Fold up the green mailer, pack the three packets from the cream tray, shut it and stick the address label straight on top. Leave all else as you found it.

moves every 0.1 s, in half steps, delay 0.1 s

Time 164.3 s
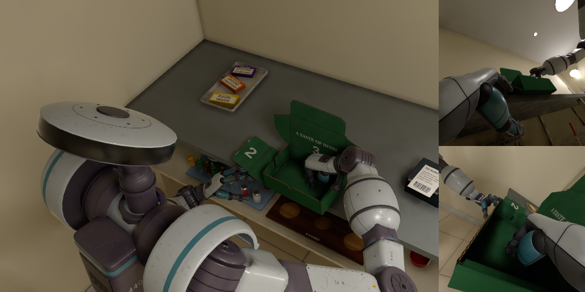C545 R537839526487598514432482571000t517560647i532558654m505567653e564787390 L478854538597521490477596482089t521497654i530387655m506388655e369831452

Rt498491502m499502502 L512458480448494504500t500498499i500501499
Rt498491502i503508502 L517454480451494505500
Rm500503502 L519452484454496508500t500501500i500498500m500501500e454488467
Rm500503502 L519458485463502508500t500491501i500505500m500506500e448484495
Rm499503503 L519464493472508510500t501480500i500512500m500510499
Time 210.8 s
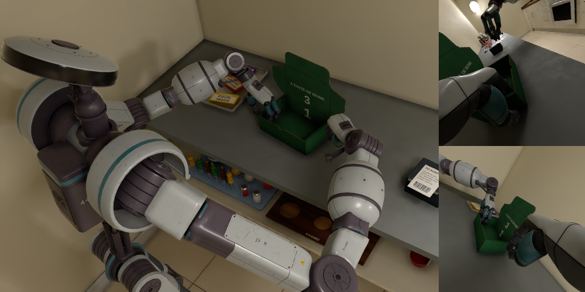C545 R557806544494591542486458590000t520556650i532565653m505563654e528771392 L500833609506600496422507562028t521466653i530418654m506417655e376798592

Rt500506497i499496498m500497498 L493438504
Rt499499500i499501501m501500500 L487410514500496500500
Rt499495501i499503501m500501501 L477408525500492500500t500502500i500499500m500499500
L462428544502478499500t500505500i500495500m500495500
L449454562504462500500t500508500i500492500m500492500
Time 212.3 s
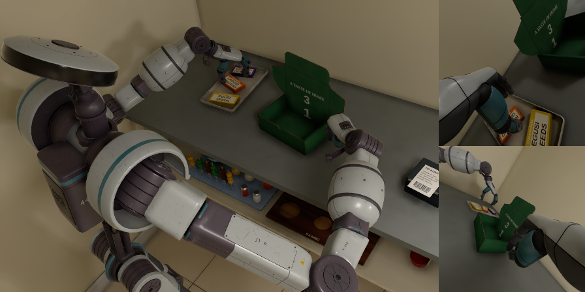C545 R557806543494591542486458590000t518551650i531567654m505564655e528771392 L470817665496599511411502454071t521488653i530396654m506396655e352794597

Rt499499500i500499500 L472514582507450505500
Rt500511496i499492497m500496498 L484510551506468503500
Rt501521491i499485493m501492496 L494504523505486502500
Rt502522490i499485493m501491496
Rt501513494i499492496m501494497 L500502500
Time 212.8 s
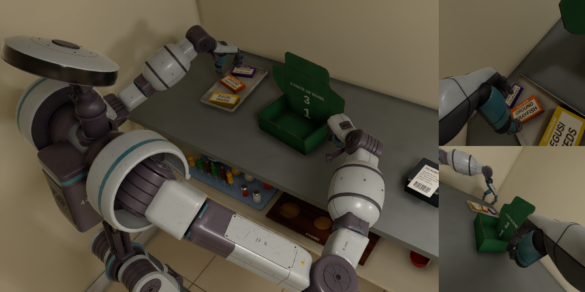C545 R558806544494591542486458590000t518556649i531562652m505564654e528771392 L467818674492599513422502437071t521488653i530396654m506396655e355794597

Rt500505498i499498499m501497499
Rt499498501i499502501m500499500
Rt499494502i500504502m500501501
hold
L501498502
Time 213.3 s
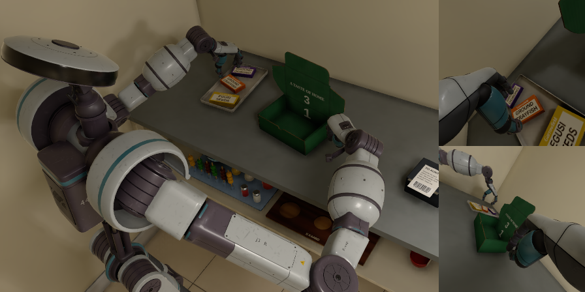C545 R557807544494591542486458590000t517550651i531567654m505565655e528771392 L467818674492599514422502437071t521488653i530396654m506396655e355794597

Rt500505498i499496499m500498499
Rt503518493i499489495m501494496
Rt504525489i499484492m501491494
Rt503518492i499489495m501493496
Rt501510496i499495498m501496498
Rt501502499i499501500m501498499 L503512501
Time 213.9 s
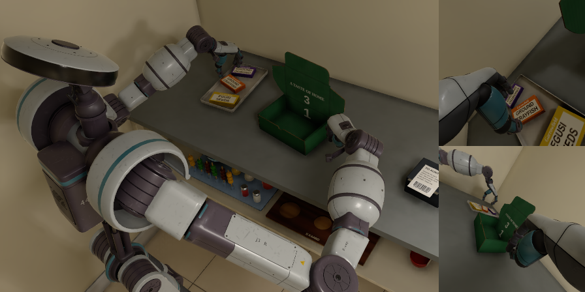C545 R557807544494591542486458590000t517556649i531563653m504564654e528771392 L467818674492599514422502437071t521488653i530396654m506396655e355794597

Rt500495502i500504502m500500501 L504550503
Rt500495502i500504502 L506584503
L505590502
Rt500499500i500500499m500499499 L505570502500500500500
Rt501511496i499492497m501496498 L503550501
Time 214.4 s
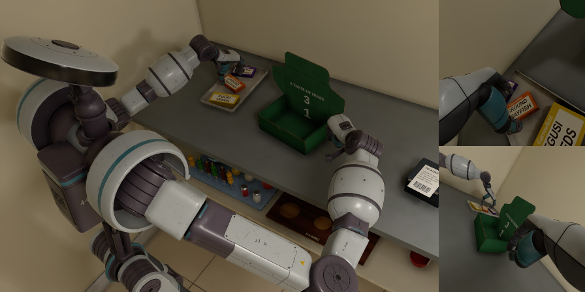C545 R558807544494591542486458590000t517551651i531567654m504565655e528771392 L468834675492599513422502437071t521488653i530396654m506396655e356798593

Rt502521491i499486494m501492496 L500540500
Rt502522490i499485494m501492496
Rt501513494i499492496m501495497
Rt501505498i499498499m501497499 L500506500
Rt500498501i500503501m501499500
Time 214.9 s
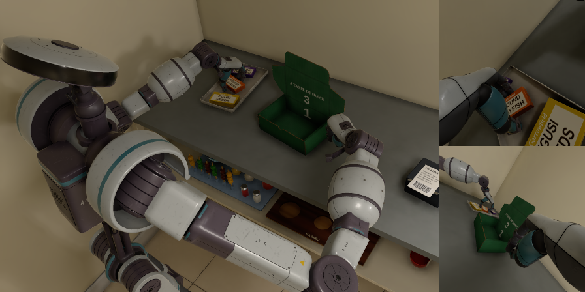C545 R557807543494591542486458590000t517556649i531562653m504564655e528771392 L468838675491599513422502437071t521488653i530396654m506396655e357799592

Rt499494502i500505502m500501501 Lt501497500i500501500m500501500
L498502501t501493500i500505500m500504500
Ri500502501 L498496501m500505500
Rt500505498i500496498m500497498 L498494501i500505500m500505500
Rt503517493i499488495m501494496 Lt500496500i500505500m500505500
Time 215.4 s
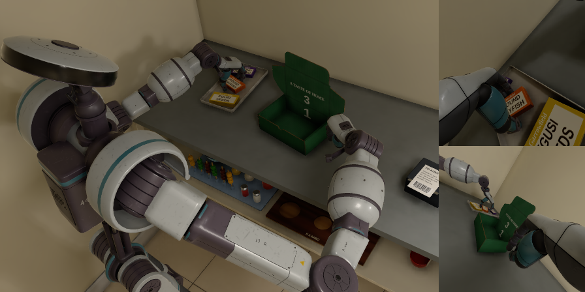C545 R557807544494591542486458590000t516551650i531566654m504565655e528771392 L468838675491599513422501437061t521482653i530401654m506401655e357799592

Rt504525489i499484493m501491495 L500498500t500497500i500505500m500505500
Rt503518492i499490495m501493496 Lt500497500i500505500m500505500
Rt502509496i499496498m501496498 Lt500501500i500500501m500501500
Rt501501500i499502501m502498500 Lt500497500i500501500
Rt500494502i500505502m501500500 Lt500493499i500503499m500501499
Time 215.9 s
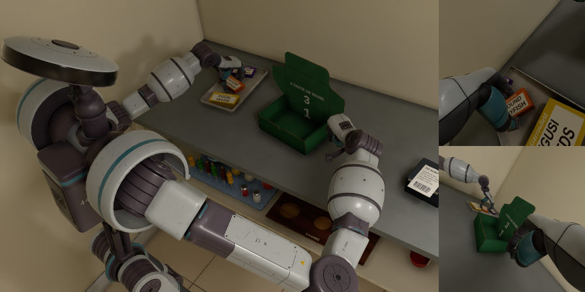C545 R557806543494591542486458590000t516556648i531562652m503565655e528771392 L468838675492599513422502437057t521482653i530405655m506405655e357799592

Ri500505502 L500490500t501490499i500505499m500502499
L499462498500502500500m500503499
Ri500501500 L498428496500504500500t501491499i500506499m500504499
Rt500505498i500495498m500498499 L498406492500512500500
Rt501516494i499488496m501494498 L496406479500522500500
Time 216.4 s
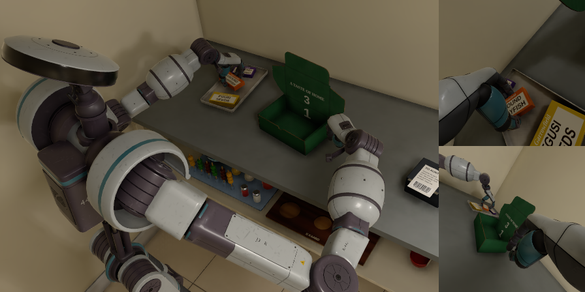C545 R558806544494591542486458590000t517552650i531567654m504565655e528771392 L468829675492599514421502439053t522479653i530406654m506405654e356796595

Rt502523490i499485493m501491496 L499422460500538500500i500506500
Rt501514494i499491496m501494497 L502442438498550501500
Rt501505498i499498499m501497499 L505456423498562501500
Rt501498501i500503502m501499500 L508464415498568501500
Rt500494502i500505502m501501500 L511470409498568501500
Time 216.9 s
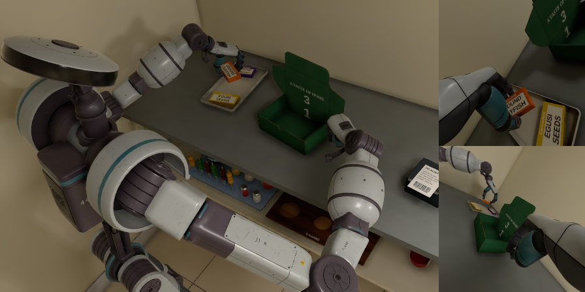C545 R557807544494591542486458590000t516556649i530562653m504565655e528771392 L469812662498599517404502474053t522479653i530406655m506405654e348790600

L519474409497564499500
R500500500 L536480414497558499500
Rt500499500i500500499m500499500 L554488418498548501500
Rt502512496i500492497m500495498 L573494419498540501500
Rt504523491i499486494m501491496 L585500420496534502500e579510495
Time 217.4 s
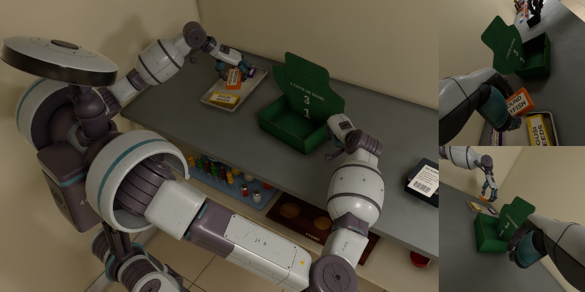C545 R557806544494591542486458590000t517552650i531564653m504565655e528771392 L479807638506599516403502525053t522479653i530406655m506405654e353788602

Rt504524490i499486494m501491495 L588500423497530499500
Rt503515495i499492497m501494497 L588500423497530499500
Rt502506498i499497499m501497499 L587500424500530500500
Rt501499501i500502501m501499500 L587500424500530500500
Rt501495501i500504501m501500500 L587504424500528500500
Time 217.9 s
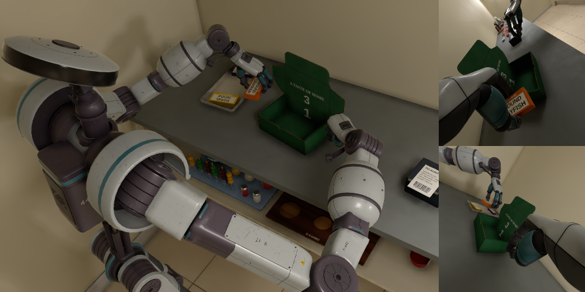C545 R557806544494591542486458590000t517556650i530563653m504565655e528771392 L499807620509599513412502547053t522479653i530406655m506405654e374789600

L588506423498530501500
L588512423498530501500
Rt499500500i500499500 L587516424499530498500
Rt501511496i499492497m500496498 L581518429499528498500
Rt502522491i499486494m501492496 L566512441499524498500
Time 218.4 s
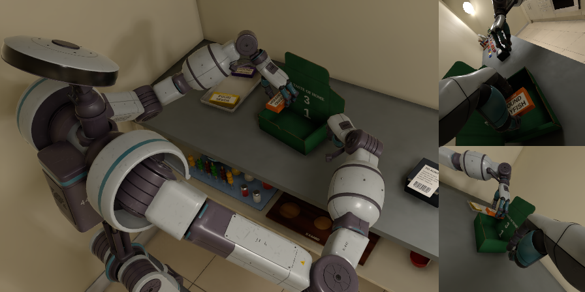C545 R557807544494591542486458590000t517552650i531566654m505565655e528771392 L520809601512599510427502568053t522479653i530406655m506405654e396788595

Rt502520492 L539506466t499491499
Rt501511496i499494498m501495498
Rt500502499i499499500m500498499
Rt500495501i500503501m500501500
hold
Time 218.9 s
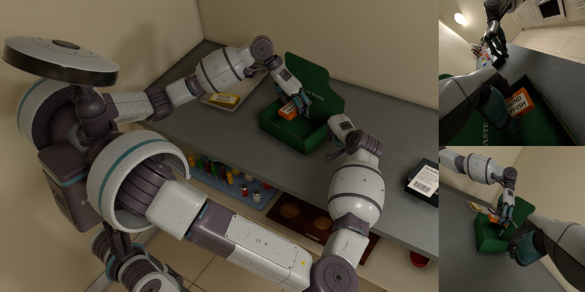C545 R557806544494591542486458590000t517555650i530565654m504565655e528771392 L527811595513599509433502574053t521479653i530406655m506405654e401787593

Rt500497501
Rt500499500m500499500 L502512499
Rt500511496i499493497m501495498 L500542500
Rt502521491i499486494m501492496 L499574503
Rt502522490i499485493m501491495 L500590504
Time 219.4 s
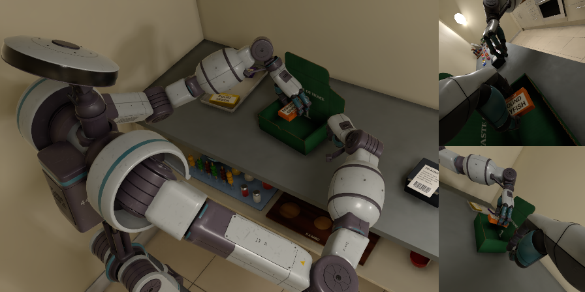C545 R557807543494591542487458590000t517555649i531563653m504565655e528771392 L527818595513599508433502574053t521479653i530406655m506405654e400789591

Rt501514494i499491496m501494497 L502584504502500499500
Rt501505498i499498499m501497499 L501576502t501491499m500504500
Rt501498500i500503501m501499500 L501564502502498499500
Rt500494502i500505502m500500501 L500544500
L500530500
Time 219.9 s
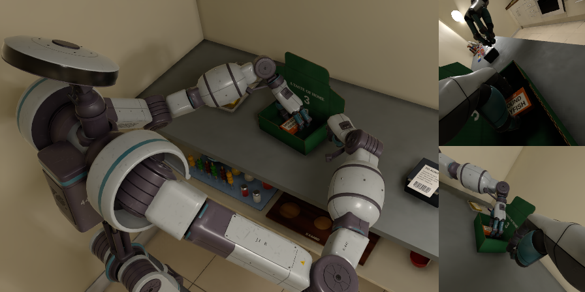C545 R557806543494591542486458590000t516554649i531565653m504565655e528771392 L528836595513599509432502573053t521479653i530406655m506405655e398794587

hold
Rt500505498i500496499m501498498
Rt503517493i499489495m501494496
Rt504525489i499484493m501491495 L500500500
Rt503518492i499489495m501493496 Lt501492499i500505499m500503499
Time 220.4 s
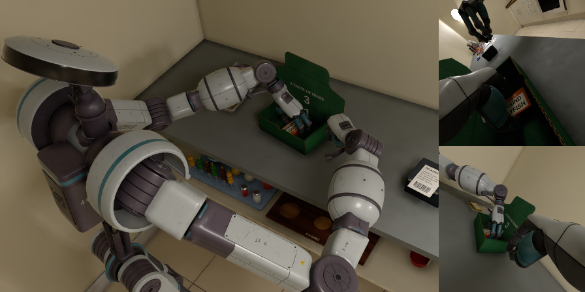C545 R557806544494591542486458590000t517555649i531563653m504565655e528771392 L528838595513599509432502573053t521479653i530406655m506405655e398795586

Rt502509497i499495498m501496498 Lt501496500i500502500m500501500
Rt501501500i499501501m502498500 Lt499500500i500499500m500499500
Rt500494502i500505502m501500501 Lt500501500
Rt500494502i500505502 Li500499500m500499500
Lt500501500i500499500m500499500
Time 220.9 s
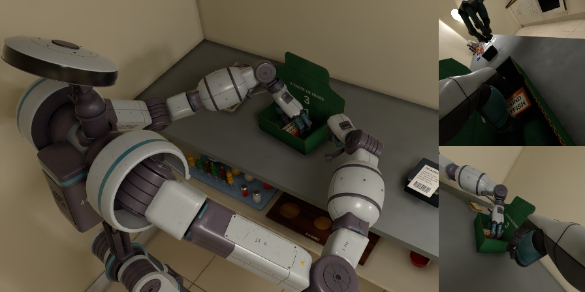C545 R557807544494591542486458590000t517552650i531567655m504565656e528771392 L528838595513599509432502573057t521481653i530404655m506403655e398795586

Ri500501500 Lt500502500i500498500m500498500
Rt500505498i500495498m500498498 Lt500506500i500494500m500494500
Rt501516493i499488495m501494496 Li500494500
Rt502523489i499485493m501492495 Lt500503500
Rt501514494i499492496m501494497
Rt501505498i499498499m501497499
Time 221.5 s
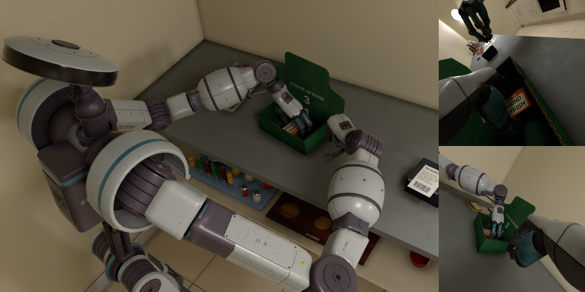C545 R557807544494591542486458590000t516557648i531560652m503565654e528771392 L528838595513599509432502573068t521487653i530398655m506398655e398795586

Rt501498501i499504502m501499500
Rt500494502i500506503m500500501
hold
Ri500503501
Rt500505498i500496498m501498498
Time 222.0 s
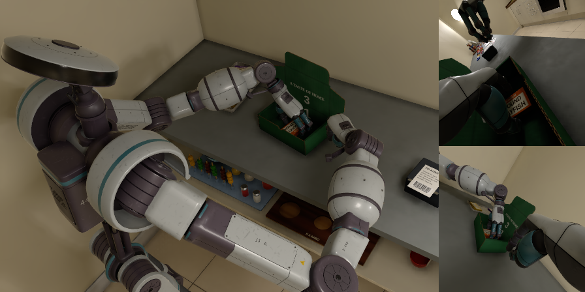C545 R557807544494591542486458590000t516552650i531567655m503566656e528771392 L528838595513599509432502573068t521487653i530398655m506398655e398795586

Rt503517494i499489495m501494497 L497474499
Rt504524489i499484492m502491495 L493436499
Rt503518492i499489495m501493496 L486402503
Rt502509497i499495498m501495498 L477396507500498500500
Rt501501500i499501501m501498499 L464414518498486501500i500499500m500499500
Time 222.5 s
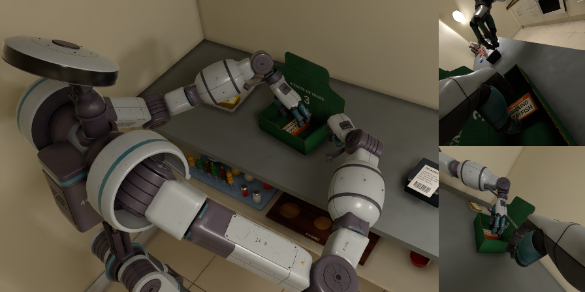C545 R557806543494591542486458590000t516558648i531562652m503565655e528771392 L525822596513599510432502573068t521487653i530398655m506398655e397791591

Rt500494502i500505502m501500500 L453434531498470501500
Rt500494502i500505502 L440462549498454501500
L429484559498440501500
Ri500501500 L424498566500434500500
Rt500505498i499496498m500497499 L424498566500432500500e416528494
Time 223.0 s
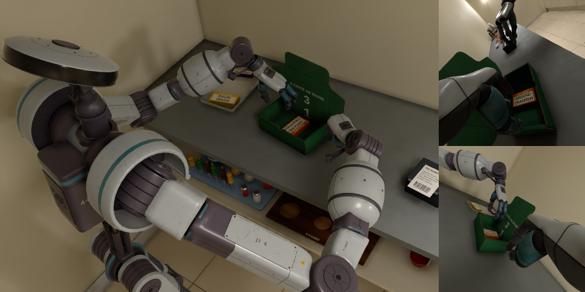C545 R557807544494591542486458590000t516552650i531567655m504566655e528771392 L510812608508599513408502540069t521487653i530397655m506397655e379794595

Rt501516493i499489495m501494497 L426496565500432500500e427526488
Rt502523489i499485493m501491496 L426500565500430500500
Rt501514494i499491496m501494497 L424500566503430501500
Rt501505498i499498500m501497499 L424500566501430502500
Rt501498501i499504502m501499500 L425500568501432502500
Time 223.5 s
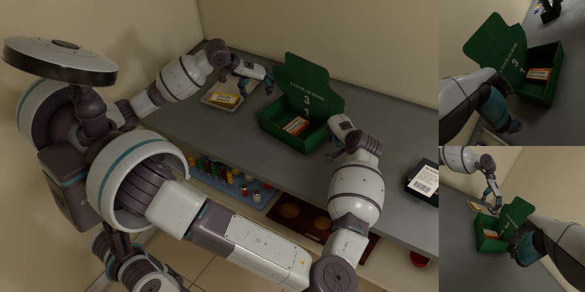C545 R557806543494591542486458590000t516557648i531562652m503565655e528771392 L491812625499599515402502481069t521487653i530397655m506397655e363799592

Rt501494502i500505502m501501501 L427500567501432502500
L427504564499430503500
L428508562498430505500
Rt500499500m500499499 L427516560495432507500
Rt502512496i500493497m500495497 L427522555493432508500
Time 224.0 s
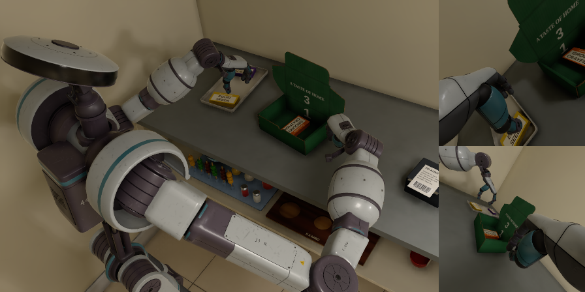C545 R557806543494591542486458590000t517552650i531566654m504566655e528771392 L470813643489599508433498425069t521487653i530397655m506397655e358803589

Rt504522492i499486494m501491496 L432524551491436509500
Rt504523491i499485494m501491496 L438524546492442511500
Rt503514495i499491496m501494497 L457516531496460509500
Rt502505498i499497498m501497498 L480508513498480505500
Rt501497501i499502501m502500500
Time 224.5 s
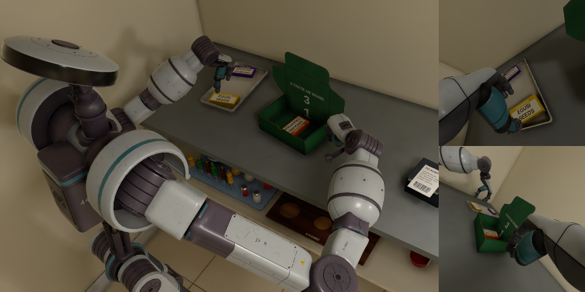C545 R557807544494591542486458590000t517558649i531564653m503565655e528771392 L459817650483599498464492407069t521487653i530397655m506397655e360804587

Rt500494502i500504502m501501501
L502502499
Rt500496501 L501514502
Rm500499499 L501552502
Rt500505498i499495498m501497498 L500584500
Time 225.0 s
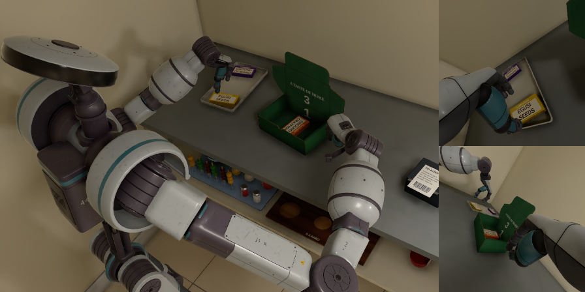C545 R557806544494591542486458590000t517553651i531567655m504566656e528771392 L459820650482598498464492407069t521487653i530397655m506397655e360805586

Rt501516494i499488495m501493497 L499592498
Rt502523490i499484493m501491496 L498572501
Rt501515494i499491496m501494497 L498552501
Rt501506498i498498499m501497498 L497536499
Rt501498500i499504501m501499499 L499518498
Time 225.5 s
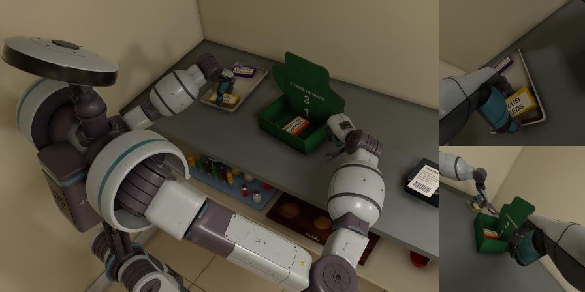C545 R557806544494591542486458590000t516558649i531562653m504566655e528771392 L459837650482598498464491407069t521487653i530397655m506397655e357809581

Rt500494502i500505502m501500500
Rt500494501m500499500 L500510500t501501501
hold
Lt502501501
Rt500506498i499496498m500498499 L499506498
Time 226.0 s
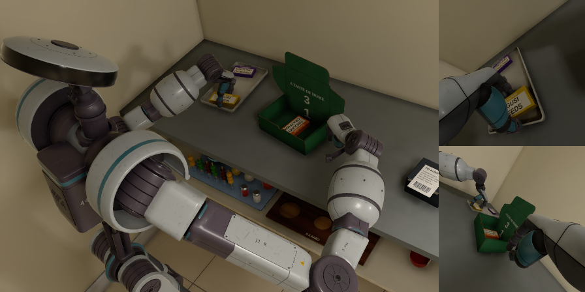C545 R557807543494591542487458590000t517552650i531567655m504565655e528771392 L459837650482598497464491407069t520487653i530397655m506397655e358809581

Rt502517494i499489495m501494497 L499502498
Rt503524489i499484492m501491495 L502502508t503501500
Rt502518492i499489495m501493496 L507502521
Rt501508497i498496499m501496498 L511504530505502497500
Rt500499500i498502501m502498499 L513506529512502496500
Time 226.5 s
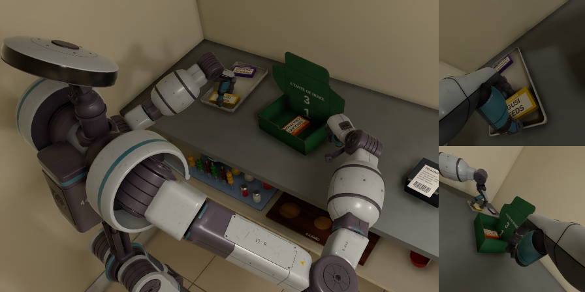C545 R557806543494591542486458590000t516559648i531561652m503565655e528771392 L460837653482598498463491407073t522491653i530397655m506397655e359808582

Rt500493502i500506502m501500500 L509508522512502496500t502496500
Rt500493502m501500501 Lt502493500
Rm500500501 Lt503490500
Ri500502501 Lt503488500
Rt500505498i500496499m500497498 Lt503487500
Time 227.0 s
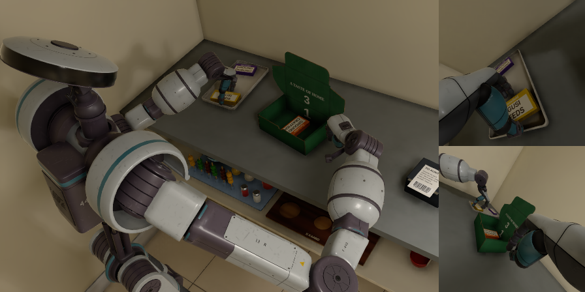C545 R557806543494591542486458590000t516552650i531567654m504566656e528771392 L462837656483599501462495407076t521494653i530397655m506397655e359808582

Rt502517494i499489496m501493496 Lt503487501
Rt503524490i499484493m501491495 L499510503505500497500t503486501
Rt502515494i499491496m501494497 L497512499509500495500t503486500
Rt502506498i499498499m501496498 L497516495513500495500t502494500i500501500m500502500
Rt501497501i499504502m502498500 L497516495512502496500t501499500i500505500m500505500
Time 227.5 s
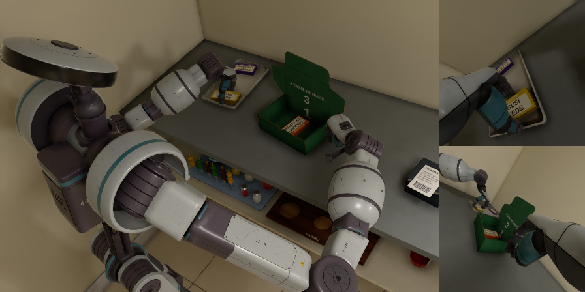C545 R557806543494591542486458590000t516559648i531561652m503566655e528771392 L461836655485599505462499407070t520488653i530397655m506398655e358808582

Rt500492502i500507502m501500500 L496518497t501501501m500505500
Lt501502501i500505500m500506500
Rt500494502 Li500505500m500506500
Li500505500m500506500
Rt500508497i499494498m501496498 Lt502502500i500506500m500506500
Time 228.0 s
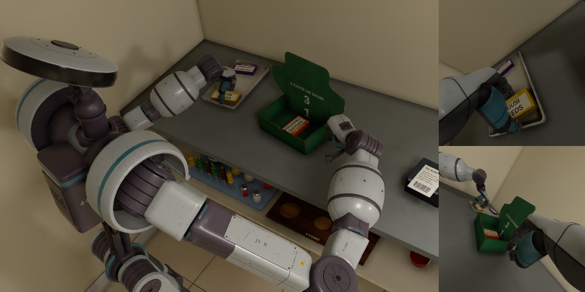C545 R557807543494591542487458590000t516552650i532567654m503566655e528771392 L462836655485599505462499408062t520488653i530405655m506406655e357809581

Rt503520492i498487495m501493496 Li500506500m500506500
Rt504524490i498484494m501491496 Li500506500m500506500
Rt503516494i499491496m501494497 Li500506500m500506500
Rt502507498i500497499m502496499 Lt502494501i500489500m500488499
Rt501499500i500502500m502499499 Lt502496500i500482499m500481498
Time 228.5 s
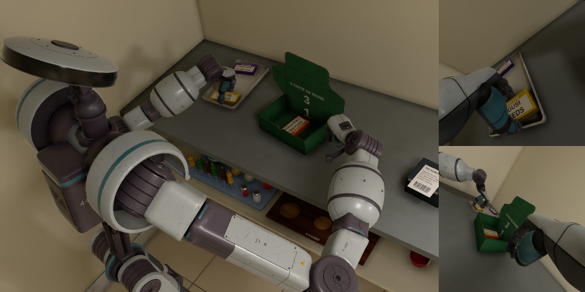C545 R557807543494591542487458590000t516558649i531562653m503565655e528771392 L461836655486599506462500408058t520488653i530410655m506410655e357809581

Rt500494502i500505502m501500501 Lt502498501i500483499m500482499
Lt503499501i500494500m500494500
Rm500499500
Li500502500m500502500
Rt501508496i499493497m500496497 Lt503499500
Rt502519492i499487494m501493496
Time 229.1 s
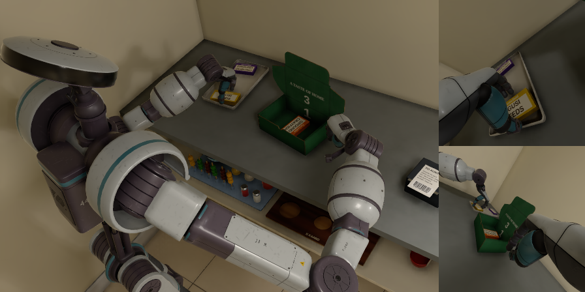C545 R557806543494591542486458590000t517554650i531565654m504565655e528771392 L461836655485599505462499408071t520487653i530396654m506396654e357809581

Rt502521491i499486494m501492496 Lt504499500
Rt501512495i499493497m501495498
Rt500503499i499499500m501498499 L498504501t504500501
Rt500496501i500504501m501500500 L498476501
Rt500494502i500504502m501501501 L498454501
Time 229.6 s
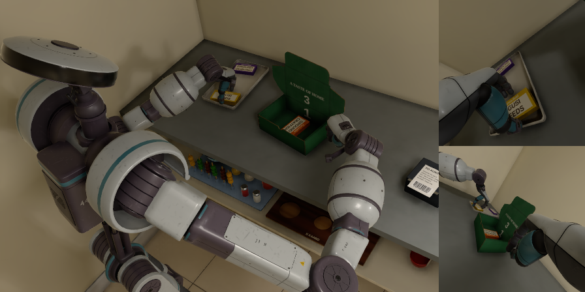C545 R557807544494591542486458590000t516555649i531564653m503566656e528771392 L461833655486599506462500408071t524487654i530397654m506396654e357809581

L500446500t501500500
Rt499497501 L499466498t498500499
Rt499503499i500497499m500498499 L499488498
Rt502515494i499490495m501494496 Lt498501500
Rt503524489i499484492m501490494
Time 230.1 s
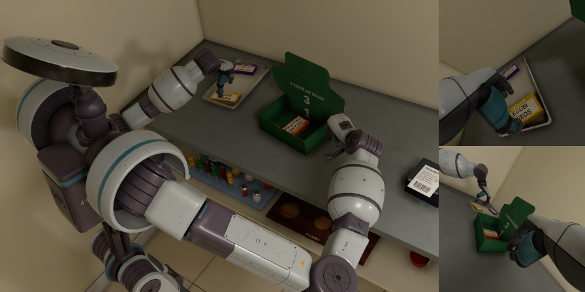C545 R557806543494591542486458590000t516555650i530564653m504565656e528771392 L461827655486599508461502408071t522488653i530397654m506396654e357807583

Rt503520491i499488494m501492495
Rt503511496i499495498m501495498
Rt502502499i499502501m502497499
Rt502495501i500506502m501499500 L499504498
Rt501494502i501506502m501499500 L499506498
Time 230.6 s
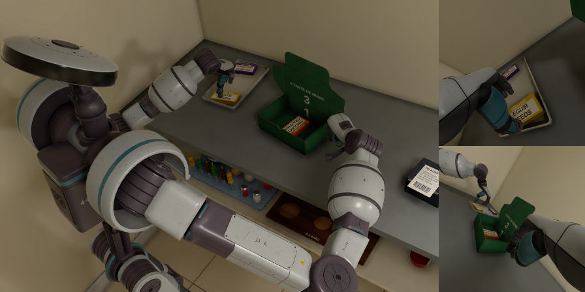C545 R557806543494591542486458590000t515556649i530562653m503566656e528771392 L461827655486599508461502408072t522488653i530396654m506396654e357807583

Rt501495502i501505502
hold
Rt500503499i500497499m500498499
Rt501514495i499490496m500495498
Rt502524490i498484493m501491496 L503504496t500498500i500502500m500502500
Rt502519491i499488494m501492496 L518508491t500499500i500501500m500500501e509500500
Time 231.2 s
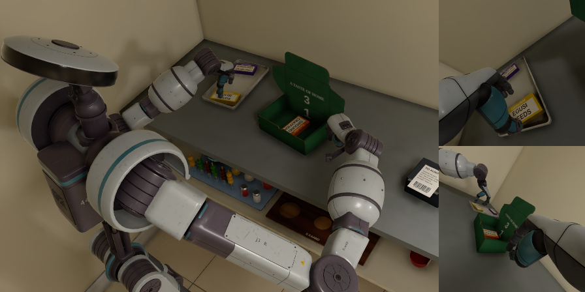C545 R557806544494591542486458590000t516556649i531563653m503565655e528771392 L461827655486599508461502408072t522488653i530397654m506396654e357807583

Rt501510496i499494498m501495498 L534516483t500495500i500504500m500501500e523502497
Rt501502499i499500500m502498499 L544518477t500498500i500502500m500502500
Rt500494502i499505502m502500500 L543520478t500497500i500502500
Rt500493502i500505502m501500500 L528512485t499500500i500499500m500502500
hold
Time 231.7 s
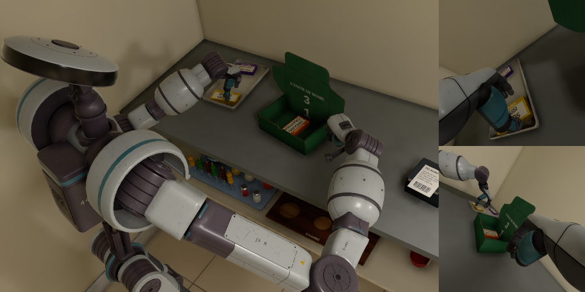C545 R558806544494591542486458590000t516557649i530563653m504566656e528771392 L470830650486599507461502408065t522485653i530400654m506398654e364808581

hold
hold
Rt500509496i500494497m500496498 L500502500
Rt501519492i499487494m501493496
Rt502523489i499485493m501491495
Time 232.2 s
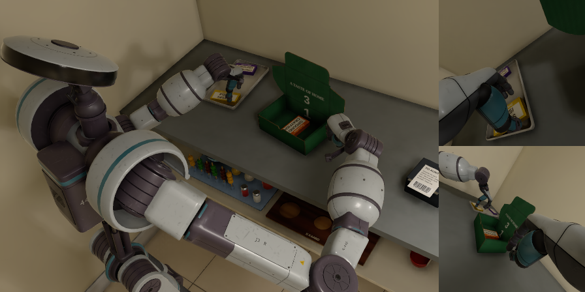C545 R557806544494591542486458590000t515556649i531562652m503565655e528771392 L470831650486599508461502408065t521485653i530399654m506399654e364808581

Rt501514494i499492497m501494497 L502500499
Rt501505498i499499500m501496499
Rt501497501i499506502m502498500 L501500502
Rt500492503i500508503m501500501
Rt500493502m501500500
